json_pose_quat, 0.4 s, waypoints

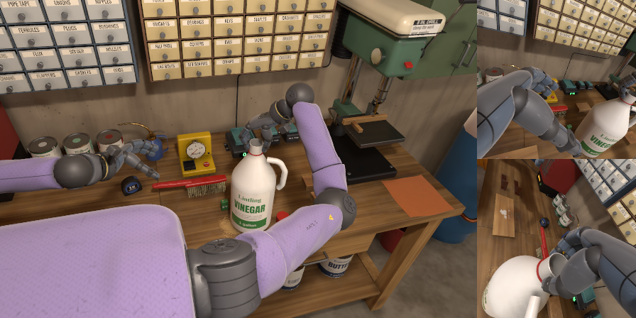R 472 -454 350, -1 0 -100, 65 76 -1, 32, tips 17 17 106, 26 64 107, 7 64 107. L 428 -161 379, 0 -82 -57, -100 -1 1, 83, tips 17 11 104, 26 -92 107, 7 -92 107. Camera -219 -194 918, 73 -22 -64, -26 -97 4
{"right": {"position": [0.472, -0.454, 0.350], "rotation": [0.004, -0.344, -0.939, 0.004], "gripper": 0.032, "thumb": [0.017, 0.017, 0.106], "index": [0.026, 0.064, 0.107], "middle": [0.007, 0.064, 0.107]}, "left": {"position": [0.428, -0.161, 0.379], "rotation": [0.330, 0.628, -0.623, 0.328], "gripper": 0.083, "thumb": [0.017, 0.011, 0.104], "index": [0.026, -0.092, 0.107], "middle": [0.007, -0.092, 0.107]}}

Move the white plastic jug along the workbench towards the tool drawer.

{"right": {"position": [0.442, -0.381, 0.353], "rotation": [0.006, -0.343, -0.939, 0.003], "gripper": 0.017, "thumb": [0.018, 0.033, 0.102], "index": [0.026, 0.052, 0.103], "middle": [0.007, 0.057, 0.105]}, "left": {"position": [0.433, -0.198, 0.317], "rotation": [0.411, 0.576, -0.570, 0.417]}}
